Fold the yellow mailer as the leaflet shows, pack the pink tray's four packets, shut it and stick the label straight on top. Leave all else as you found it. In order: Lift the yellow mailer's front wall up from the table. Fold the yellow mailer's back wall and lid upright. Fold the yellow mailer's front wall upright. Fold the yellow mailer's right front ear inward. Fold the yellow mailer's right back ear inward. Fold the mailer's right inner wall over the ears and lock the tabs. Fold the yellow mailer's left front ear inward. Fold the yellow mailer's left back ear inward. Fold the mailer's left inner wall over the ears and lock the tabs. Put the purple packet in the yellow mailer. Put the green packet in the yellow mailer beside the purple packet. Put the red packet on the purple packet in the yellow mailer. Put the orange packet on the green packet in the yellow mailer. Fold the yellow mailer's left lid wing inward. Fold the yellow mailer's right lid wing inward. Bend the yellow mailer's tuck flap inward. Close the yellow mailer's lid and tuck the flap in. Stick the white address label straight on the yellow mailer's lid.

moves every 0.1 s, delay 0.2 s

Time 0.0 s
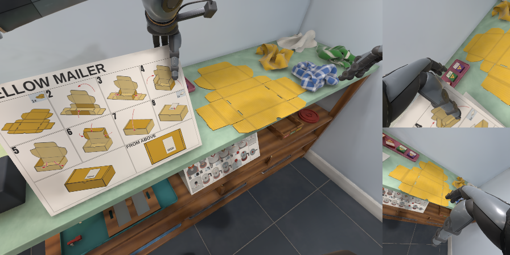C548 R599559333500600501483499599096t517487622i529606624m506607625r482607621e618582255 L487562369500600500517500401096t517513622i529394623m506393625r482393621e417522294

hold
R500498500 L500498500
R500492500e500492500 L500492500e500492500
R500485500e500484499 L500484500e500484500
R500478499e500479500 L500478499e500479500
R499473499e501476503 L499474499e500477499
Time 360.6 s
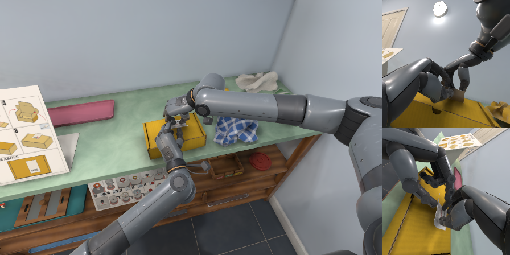C547 R487622375495595532400493506017t517530624i525564625m506564625r486564621e586565311 L486618360516526595567569470006t517469624i525438624m506456575r487460566e426621250

R500510502499495500500
R500510503499494500500
R501510503500494500500
Rt500498500
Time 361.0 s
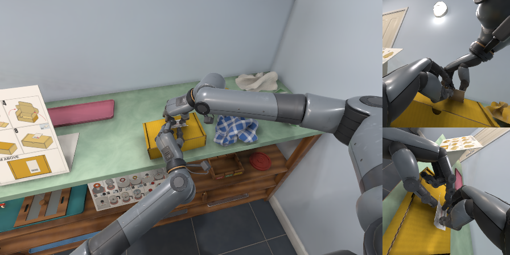C547 R487622375494595531400493501018t517530624i525564625m506564625r486564621e585564312 L486618360516526595567569470006t517469624i525438624m506456575r487460566e426621250

R501510504499498501500
hold
R501510503
L499501501
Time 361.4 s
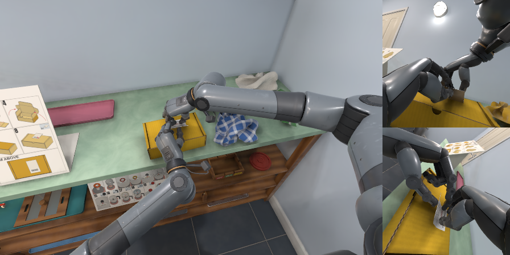C547 R487622375492595531400493497017t517530624i525564625m506564625r486564621e585564312 L486618360516526595567568470006t517469624i525438624m506456575r487460566e426621250

L500501498
L502502494e498500498
Rt499497500i500501500 L504502491e498500497
L504501490
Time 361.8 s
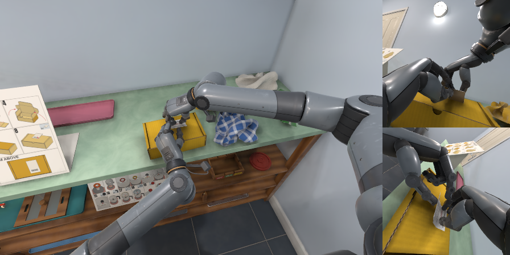C547 R487622375492595531400493496017t517530623i525564625m506564625r486564621e585564312 L486618360516526595567568470006t517469624i525438624m506456575r487460566e426621249

L504501488
L505502487
L504502492
hold
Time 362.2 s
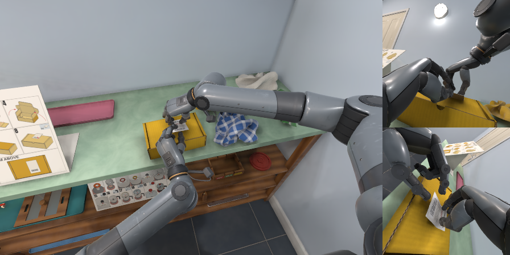C547 R487623375492595531400493496018t517529623i525563624m506564625r486564621e585564312 L488619354516526595567568470006t517469624i525438624m506456575r487460566e425622247

Rt500498502i500501501
hold
R501509502 L497500500
R501506503 L485497491
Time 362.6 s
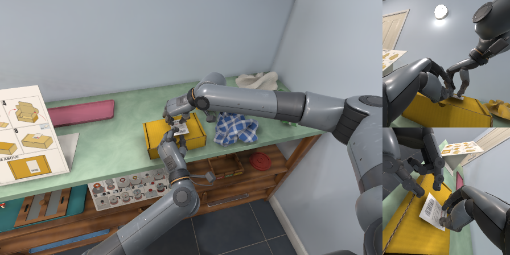C547 R487623375492595531400493496017t517530623i525563625m506564625r486564621e585564312 L489619352516526595567568470006t517469624i525438624m506456575r487460566e425622246

R501502502i500501500 L472492482
R502501497e504496499 L462487482e465492478
R503501491t499496501 L457483487
R504501488t500496500i500499500 L455480490
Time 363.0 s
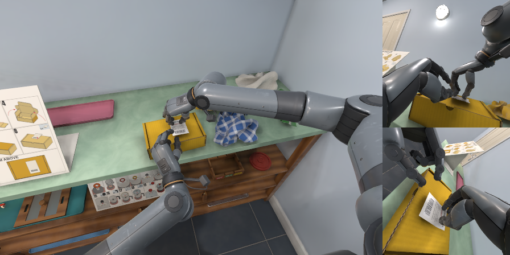C548 R487622375492595531400493496017t517531624i525564625m506564625r486564621e585564311 L483617347516526595567568470006t517469624i525438624m506456575r487460566e419621240

R504502488t500498500 L457480492
R503506492t501499499 L473487495
R501509498t501500499
R501509500t502501500 L499500501
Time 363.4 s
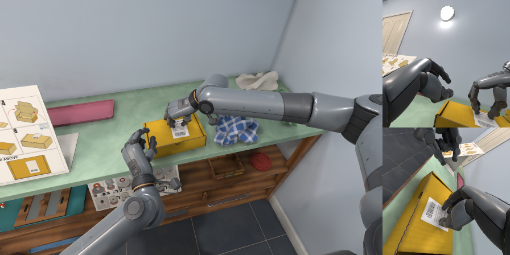C548 R488622370492595531400493496020t516527624i525564625m506564625r486564621e589563309 L464609342516526595566568470006t517469624i525438624m506456575r487460566e403615231

Rt503502500i500501500
R501506500t503503500
R501503499t504502500
R502501496t504502500
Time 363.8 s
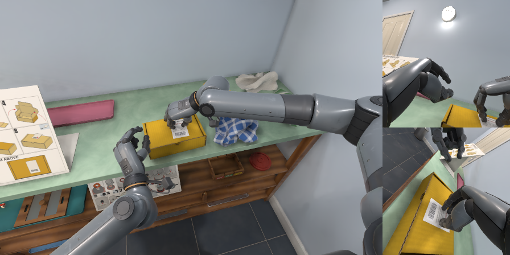C547 R488623370491595532400492496020t515527624i525564625m506564625r486564621e589563309 L462607342516526595567568470006t517469624i525438624m506456575r487460566e402614231

R503500491t504502500
R503500487
R503500486
R504501489t500501500
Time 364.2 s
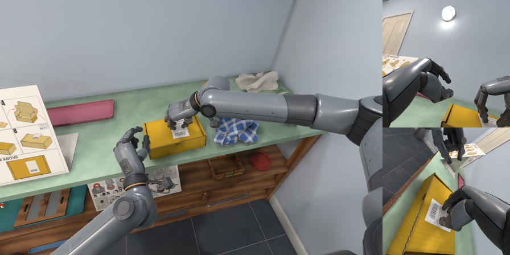C548 R489622368492595531400493496018t518530624i525564625m506564625r486564621e591563308 L462608342516526595567568470006t517469624i525438624m506456575r487460566e402614230

R503502491t498500500
R501505495
R501508498
Rt500498500
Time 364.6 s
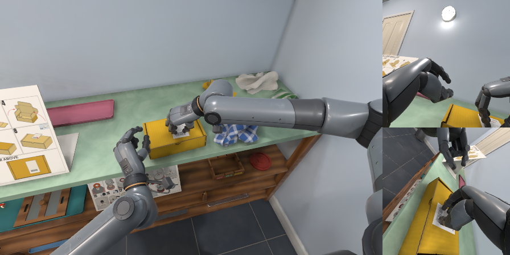C548 R491623363492595531400493496017t518531624i525564625m506564625r486564621e594563306 L462608342516526595567568470006t517469624i525438624m506456575r487460566e402614230

Rt500498500 L500501501
hold
hold
hold
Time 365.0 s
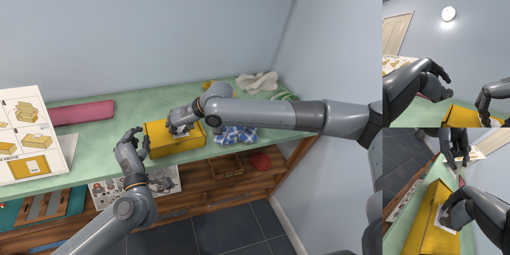C547 R491623363492595531400492496017t516530623i525564625m506564625r486564621e594563306 L462608342516526595567568470006t517469624i525438624m506456575r487460566e402614231

Rt501498501
hold
L500500500
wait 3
R501500501t502491501i501506500m500505500r499506500 L490493501t500506500i501494501
R502490501t502483501i501514500m500511500r499510500 L479486501t500512500i501489501
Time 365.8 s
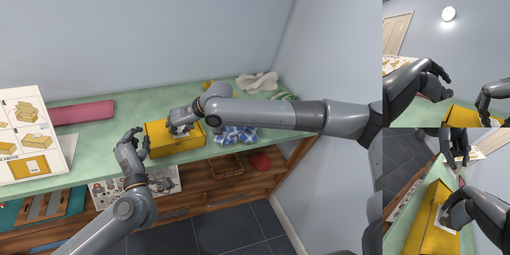C547 R491623363492595531400493496017t516531623i525564625m506564625r486564621e594563306 L462607342516526595567568470006t517469624i525438624m506456575r487460566e402614230

R505476503t502476500i502518500m500515500r499513500 L475483500t500516500i502484500e479484495
R511466503499502500500t500484499i501514500m500515500r499512500 L475483498t500513500i501487500
R524468507495506500500t499494499r499510500 L475482498
R536474510491509501500e518478487 L476484499
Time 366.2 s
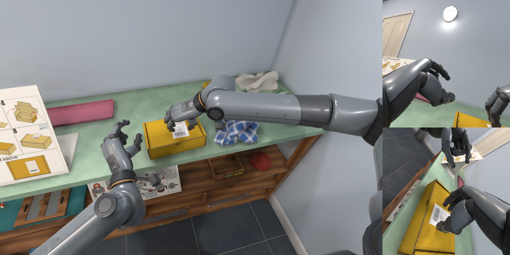C548 R493614363492595530400493498054t518510624i527581625m506579625r485577621e596558305 L452601342516526595567568470028t517484624i526423625m506456575r487460566e394608228

R543478513490510502500 L482487500
R544478513490510502500t499501500 L488491500
R544479511489511501500 L494496500
R544478512489511501500 L498499500
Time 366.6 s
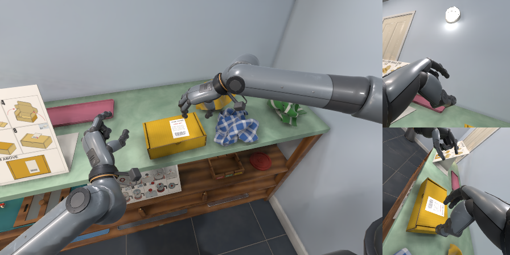C548 R508605366493598520401491510058t517509623i527584625m506584625r484583621e602551300 L445595341516526595567568470033t517487624i527420625m506456575r487460566e389603226

R543478512490511501500
R541480512491510501500
R526487507494506501500
Re501494498
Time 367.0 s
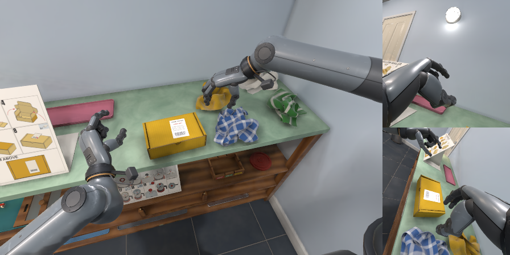C548 R529595371492600505405491529057t517510623i527584625m506584625r484583621e608545292 L444595342516526595567568470033t517487624i527420625m506456575r487460566e388602225

R500500500
hold
hold
hold
